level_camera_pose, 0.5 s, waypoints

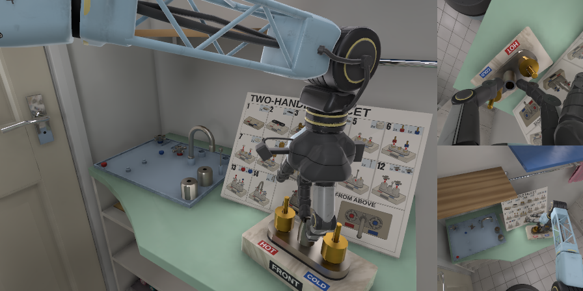R 159 316 386, 0 100 1, 5 -1 100, 26, tips 0 -26 175, 30 125 157, 0 23 178, -30 124 157. Camera 1250, 0 40 92, 100 1 0
R540579346500600501505499600026t500500500i500500500m500500500r500500500

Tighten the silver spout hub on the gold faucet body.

R540579346500600501525499597008t500506499i500493506m500491498r500491507
